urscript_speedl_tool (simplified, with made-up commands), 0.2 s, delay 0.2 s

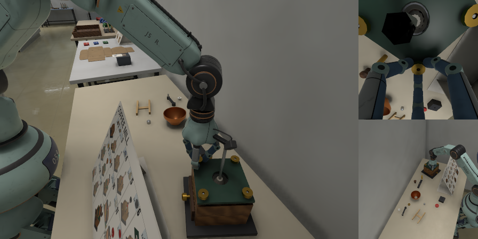R 52 399 368, 0 100 0, -97 0 -22, 21, tips 0 -19 146, 16 9 147, -16 9 147. Base. Camera 1303, 0 57 82, 100 1 0

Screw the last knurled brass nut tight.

speedl(in_tool([0.000, 0.005, -0.001, 0.00, 0.00, -2.08]), a=5)
rq_move(205)
set_thumb([0.000, 0.006, 0.000])
set_index([0.000, 0.000, 0.000])
set_middle([0.000, 0.000, 0.000])
set_base([0.000, 0.000, 0.00])
